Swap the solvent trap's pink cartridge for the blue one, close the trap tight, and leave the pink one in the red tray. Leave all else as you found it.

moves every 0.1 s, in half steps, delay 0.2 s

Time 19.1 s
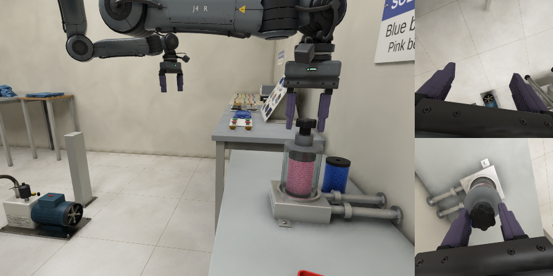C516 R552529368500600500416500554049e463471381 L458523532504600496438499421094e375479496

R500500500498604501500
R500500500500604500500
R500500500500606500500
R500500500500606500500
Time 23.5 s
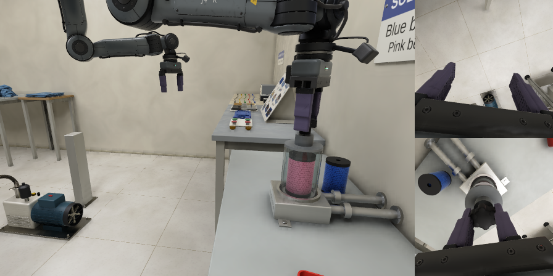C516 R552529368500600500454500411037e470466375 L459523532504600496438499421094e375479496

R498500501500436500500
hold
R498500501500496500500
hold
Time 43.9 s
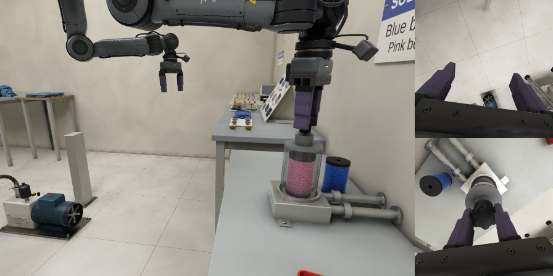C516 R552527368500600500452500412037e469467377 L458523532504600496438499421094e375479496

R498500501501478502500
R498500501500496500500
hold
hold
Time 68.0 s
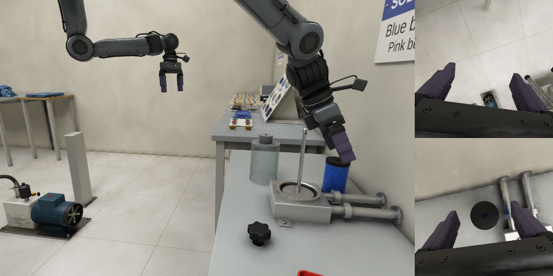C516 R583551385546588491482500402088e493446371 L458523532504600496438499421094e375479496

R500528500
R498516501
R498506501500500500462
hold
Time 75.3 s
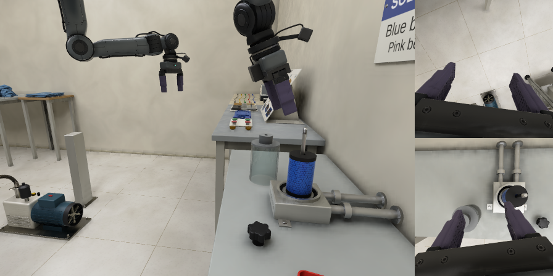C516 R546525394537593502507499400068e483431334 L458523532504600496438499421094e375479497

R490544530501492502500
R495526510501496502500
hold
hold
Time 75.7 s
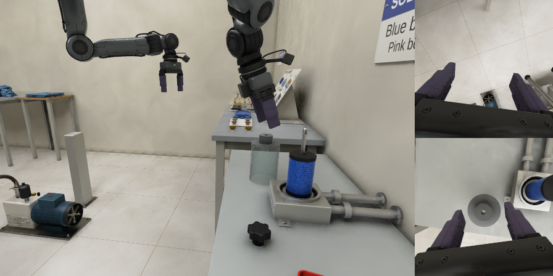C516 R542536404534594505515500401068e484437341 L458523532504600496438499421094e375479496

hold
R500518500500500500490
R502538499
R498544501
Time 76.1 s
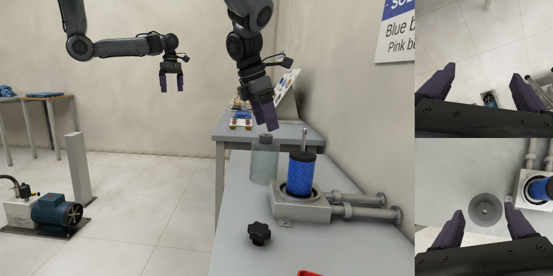C516 R542536404534594505516500401068e484438341 L458523532504600496438499421094e375479496

R500538500
R500522500
hold
hold
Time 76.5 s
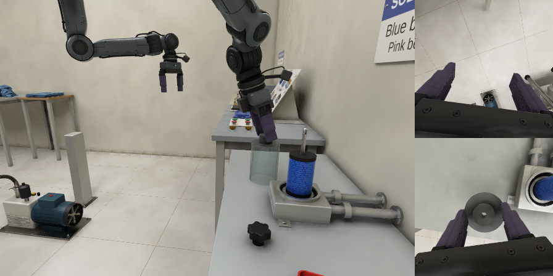C516 R542545404534594505516500401058e483441344 L458523532504600496438499421094e375479496

R500500500500500500460
R500500500500500500460
R500502500500500500460
hold
R500500500500500500460
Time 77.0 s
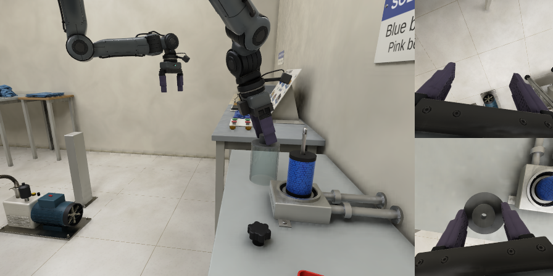C516 R542545404534594505516500401056e483441344 L458523532504600496438499421094e375479496

R500500500500500500465
hold
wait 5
R500478500500502500500
R501454498e507474483
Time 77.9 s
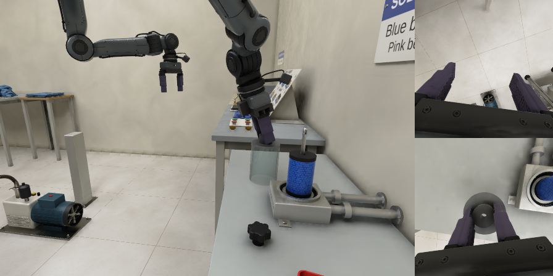C516 R542545404534594505516500401034e483441344 L458523532504600496438499421094e375479496

R506426492500506500500
R507408488500510500500
R506402479500514500500
R510400470501514502500
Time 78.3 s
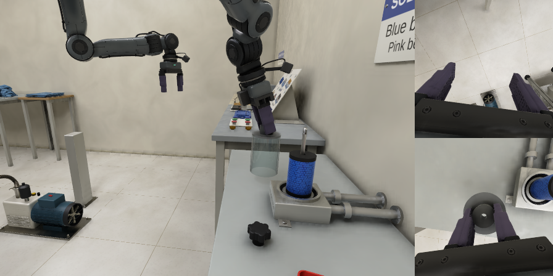C516 R542534403534594504512500401034e485434339 L459523532504600496438499421094e375479496

R514402458501512502500
R518406449500514500500
R519414440500514500500
R521422433498514501500
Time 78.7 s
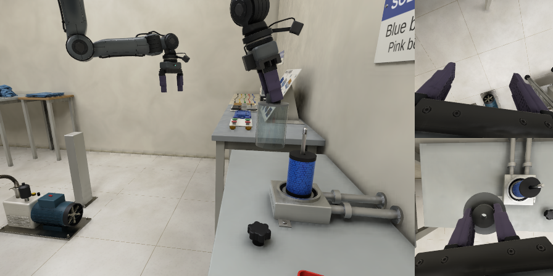C516 R545512396534594501502500400034e485424332 L459523532504600496438499421094e375479496

R525430423498512501500
R524442422500512500500
R522464427500512500500
R519484440500508500500
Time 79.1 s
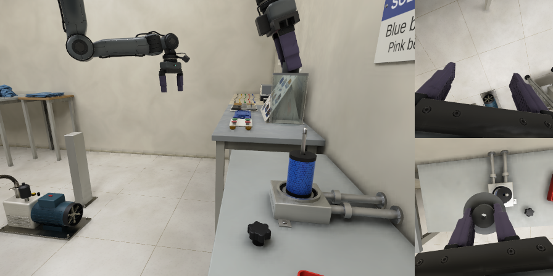C516 R549496380534594497492500400034e482413324 L459523532504600496438499421094e375479496

R513506460500506500500
R508518477499504498500
R503514491499502498500
hold
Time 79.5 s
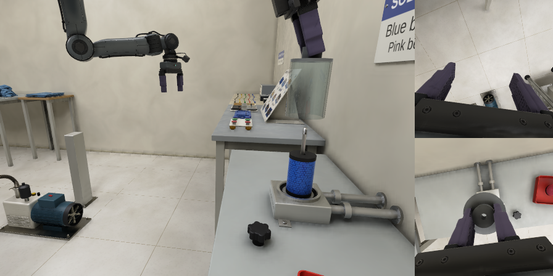C516 R553494369533594495486500401034e480410321 L458523532504600496438499421094e375479496

hold
hold
R498520501
R498542501
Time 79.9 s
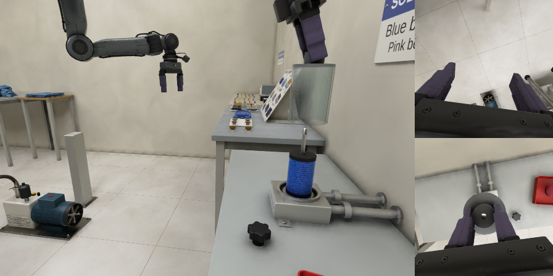C516 R553495368534594495486500401034e480410321 L458523532504600496438499421094e375479496

R496558501
R500564500
R500568500
R500568500
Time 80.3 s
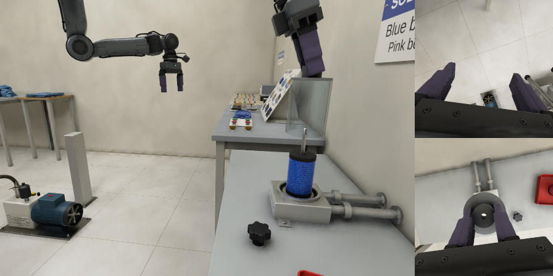C516 R553505368534594495486500401034e480414323 L458523532504600496438499421094e375479496

R500564500
R498558501
R498544501
R499532498
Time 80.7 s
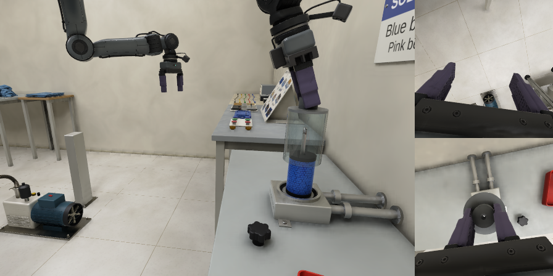C516 R553520368534594495486500401034e480421326 L458523532504600496438499421094e375479496

R500526500
R500526500
R500534500
R500540500
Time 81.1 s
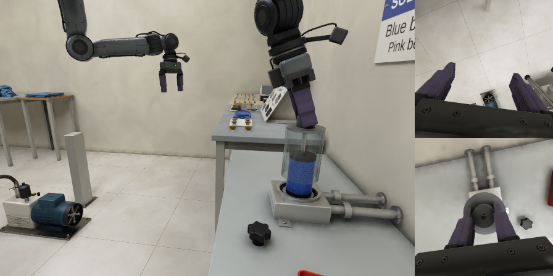C516 R553527368534594495486500401034e480425328 L458523532504600496438499421094e375479496

R500534500
R500522500
R500510500
R500504500
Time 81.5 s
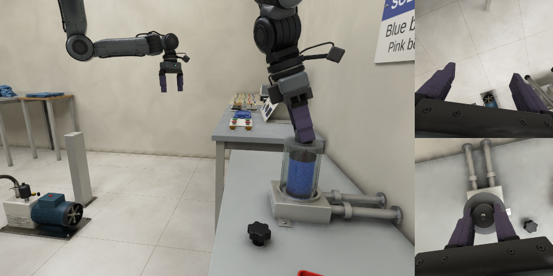C516 R553535368534594495486500401034e481429330 L458523532504600496438499421094e375479496

hold
hold
R500504500500500500516
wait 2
R500502500
hold
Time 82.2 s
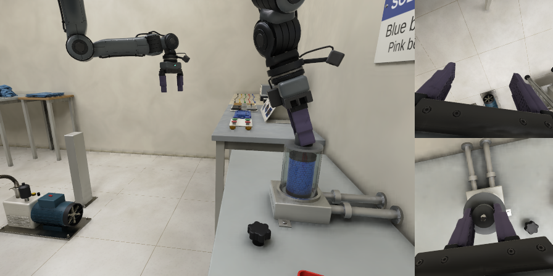C516 R553536368534594495486500401034e481429330 L459523532504600496438499421094e375479496

hold
hold
hold
R500480500500500500512
R498458501501498502500
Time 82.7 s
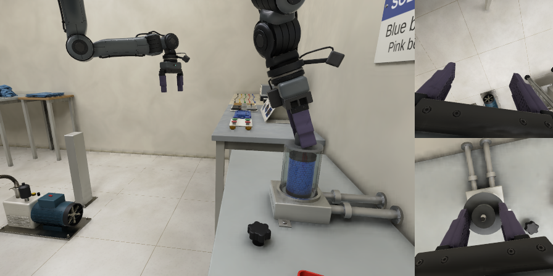C516 R553536368534594495486500401050e481429331 L458523532504600496438499421094e375479496

R499452498495488504500
R496460495492476507506
R488468489490468509500
R482474481490468509500
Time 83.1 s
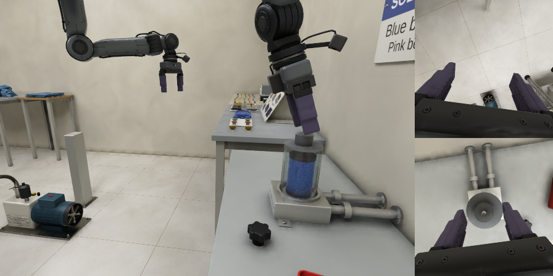C516 R553527368532595495495496400068e481424328 L459523532504600496438499421094e375479496

R475490474492468509500
R470506471492466509500
R470518471492466509500
R473522473492466509500
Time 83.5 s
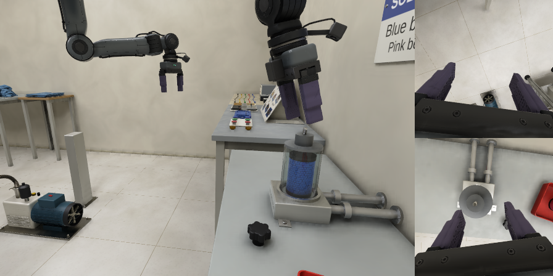C516 R547524363527596496521490403068e479419324 L458523532504600496438499421094e375479496

R475526474492466509500
R478528475494466508500
R478530475494466508500
R477530478494466506500
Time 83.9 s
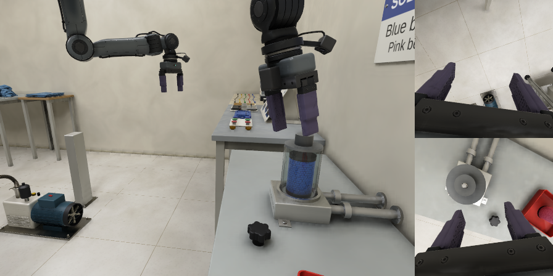C516 R542530357522598497546487412068e478418323 L458523532504600496438499421094e375479496

R477532478494466508500
R478532477494464508500
R481532479496464507500
R480534481496466507500
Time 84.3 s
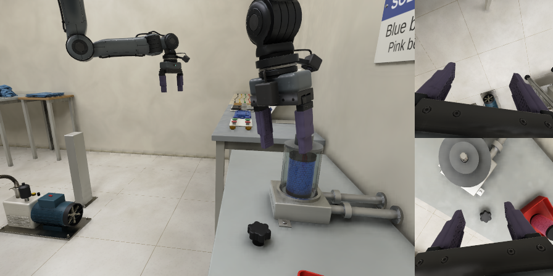C516 R537537352517599497568487428068e478419323 L458523532504600496438499421094e375479496

R480534481496466507500
R480534481496466507500
R482534481498466507500
R482536482498464507500
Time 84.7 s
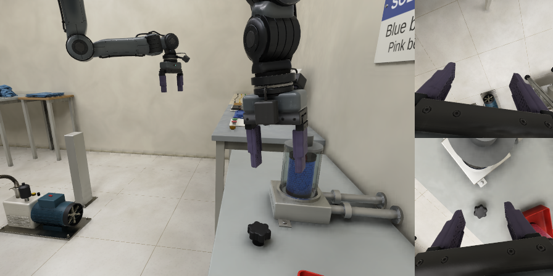C516 R533544347511599498585489449068e478422324 L458523532504600496438499421094e375479496

R482536482498464507500
R483536484498466507500
R483536484498466507500
R485536486500466506500
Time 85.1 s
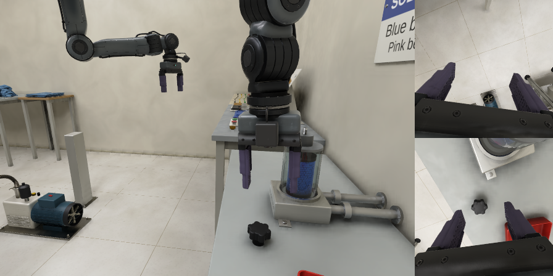C516 R529552344506600499596494474068e478426327 L458523532504600496438499421094e375479496

R488538487500466506500
R490536488500468506500
R492528494499476504500
R495520497499482502500
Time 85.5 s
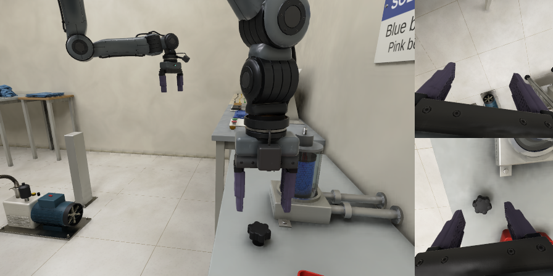C516 R526560341501600500600499500068e480432331 L458523532504600496438499421094e375479496

R499510498501490502500
hold
hold
hold
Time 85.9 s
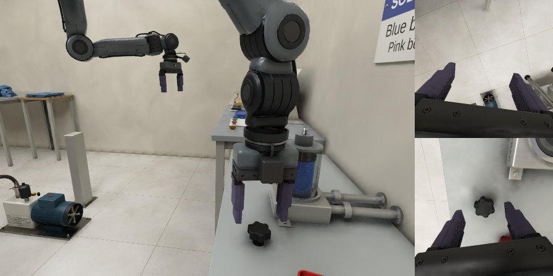C516 R525563340500600500600500508068e480434334 L458523532504600496438499421094e375479496

R498520499500504500490
R499540498e509528531
R498546501500502500500e512532540
R502538501e510528539
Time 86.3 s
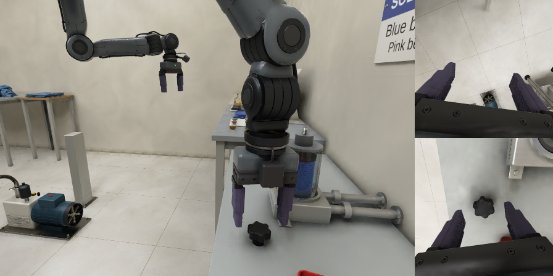C516 R525568340499600500600501506068e481437337 L458523532504600496438499421094e375479496

R500524500e505518524
hold
hold
R502498499500500500460
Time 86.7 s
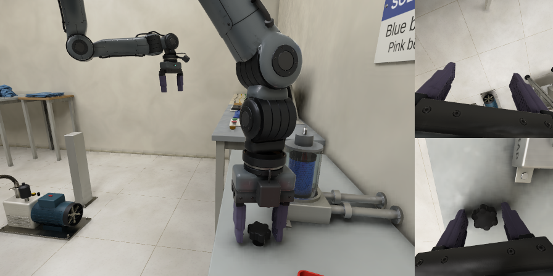C516 R525573340500600500600500506058e483441342 L458523532504600496438499421094e375479496

R500500500500500500460
R500502500500500500460
hold
hold
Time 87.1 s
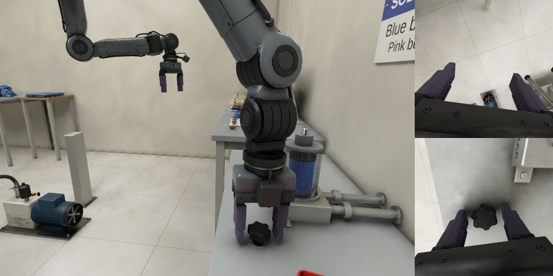C516 R525573340500600500600500506058e483441342 L458523532504600496438499421094e375479496

R500500500500500500460
R500500500500500500463
hold
hold
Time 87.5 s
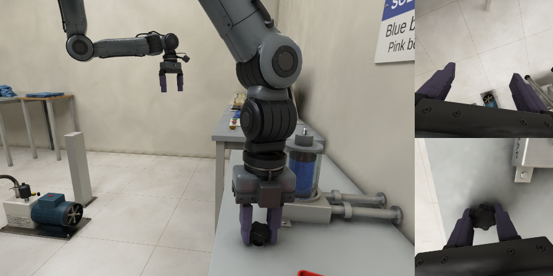C516 R525573340500600500600500506037e483441342 L458523532504600496438499421094e375479496

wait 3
R500480500
R501456502
R507428504
R514412510500502500500
R521406521
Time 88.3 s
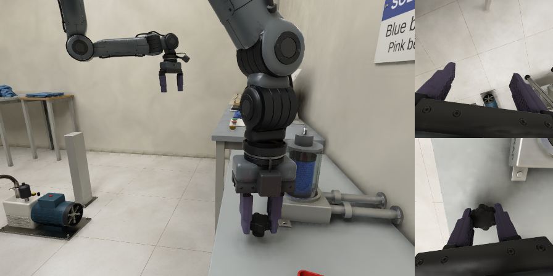C516 R526564341500600500600500506037e483433335 L458523532504600496438499421094e375479496

R528406529
R534410538501500502500
R540416542
R546422549
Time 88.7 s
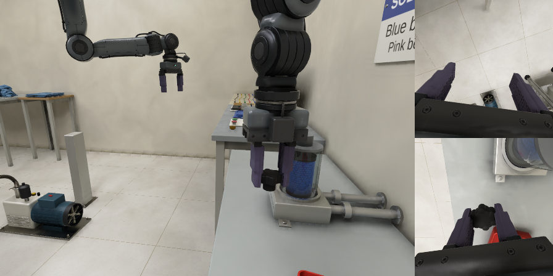C516 R531544347500600500600500505037e483420328 L458523532504600496438499421094e375479496

R549426552
R555434556500502500500
R557444558
R550462554
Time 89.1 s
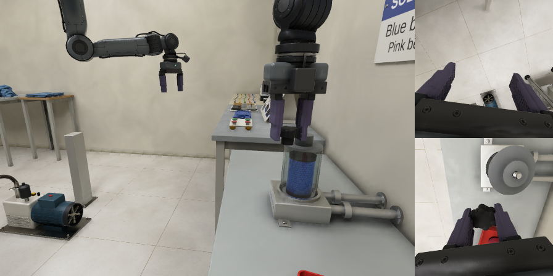C516 R542527358500600500600500505037e487416331 L458523532504600496438499421094e375479496

R541482544
R528502529
R515516516
R506514506
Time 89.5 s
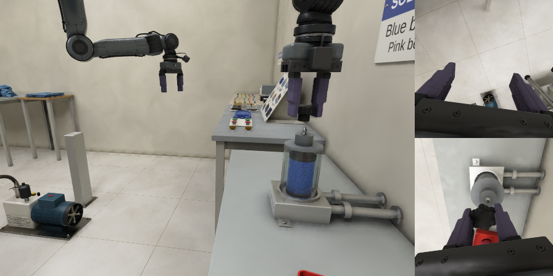C516 R551522367500600500600500504037e494418339 L459523532504600496438499421094e375479496

hold
hold
hold
R500510500
R502518499
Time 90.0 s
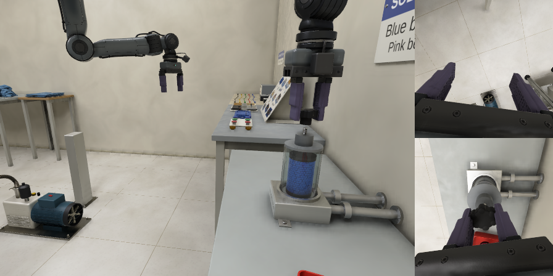C516 R552524368500600500600500504037e494419341 L458523532504600496438499421094e375479496

R500522500
R500520500
R499512498
hold
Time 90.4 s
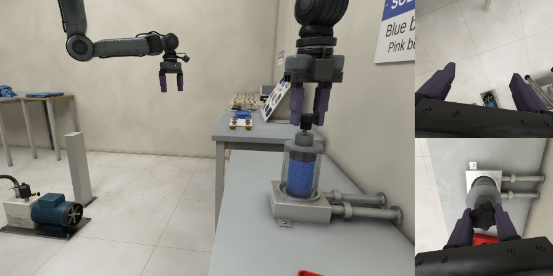C516 R552528368500600500600500504037e495421343 L458523532504600496438499421094e375479496

hold
R500504500500546500500
R500504500500594500500
R500504500500610500500
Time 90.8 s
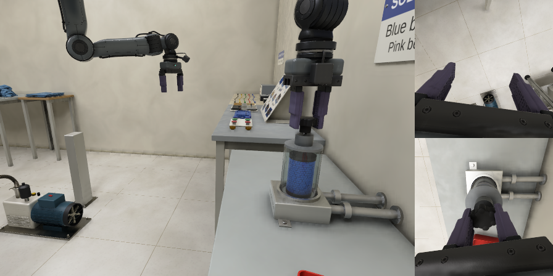C516 R552528368500600500600500491037e495422343 L459523532504600496438499421094e375479496

R500504500500610500500
R500504500500612500500
R500504500500612500500
R500504500500614500500
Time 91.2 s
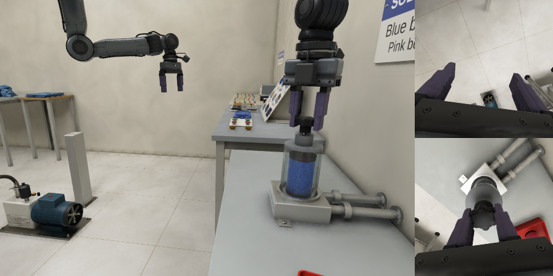C516 R552528368500600500561500421037e493425342 L458523532504600496438499421094e375479496

R500504500500614500500
R500504500500612500500
R500504500500612500500
R500504500500612500500
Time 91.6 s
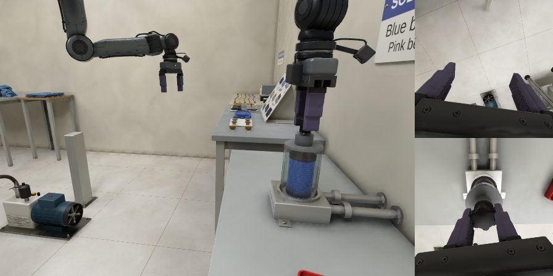C516 R552528368500600500481500402037e491428342 L459523532504600496438499421094e375479496

R500504500500612500500e497510503
R500504500500612500500
R500504500500612500500
R499504498500612500500
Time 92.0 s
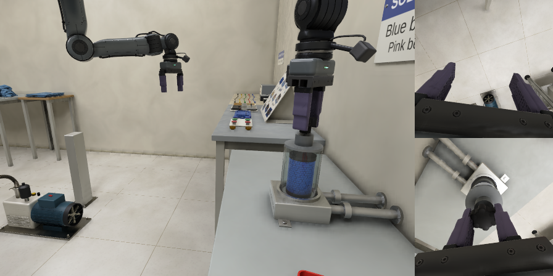C516 R552529368500600500415500448037e490430343 L459523532504600496438499421094e375479496

R499504498500612500500
R499504498500612500500
R499504498500614500500
R499504498500614500500
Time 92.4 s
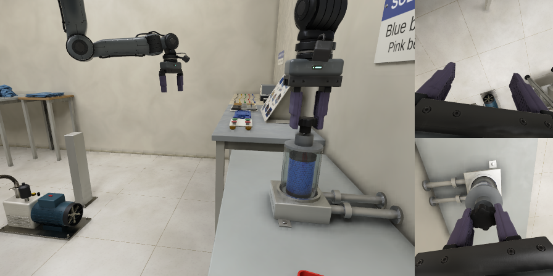C516 R552529368500600500404500528037e489434343 L458523532504600496438499421094e375479496

R499504498500612500500
R499504498500612500500
R499504498500612500500
R499504498500612500500
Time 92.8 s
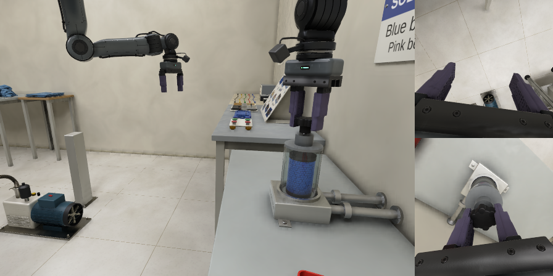C516 R552529368500600500457500590037e487437344 L459523532504600496438499421094e375479496

R499504498500612500500
R499504498500612500500
R499504498500604500500
R499504498500566500500
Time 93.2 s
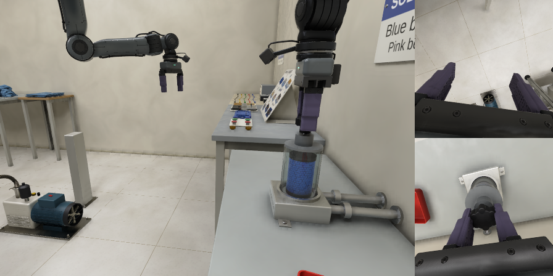C516 R552529368500600500538500592037e486441346 L459523532504600496438499421094e375479496

R499504498500526500500
hold
hold
R499504498500498500512
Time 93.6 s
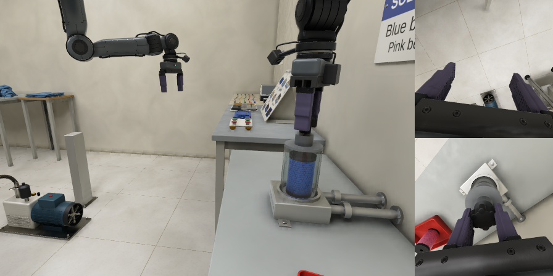C516 R552529368500600500564500577037e485442347 L459523532504600496438499421094e375479496

hold
hold
hold
hold
R499504498500492500500
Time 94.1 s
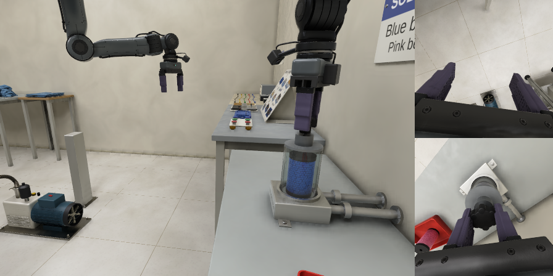C516 R552529368500600500563500578037e485442347 L459523532504600496438499421094e375479496

R500502500500456500500
R502498499500416500500
R502498499502398499500
R500498500502394499500
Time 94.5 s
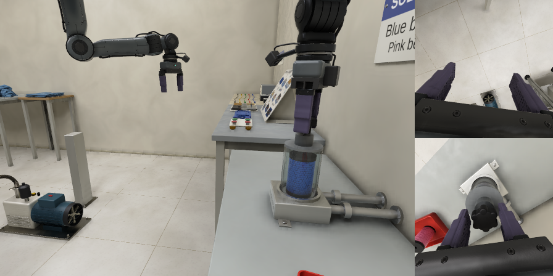C516 R552529368500600500544500590049e486441346 L458523532504600496438499421094e375479496

R500498500500394500500
R501498502500394500500
R500498500500394500500
R500498500500394500500
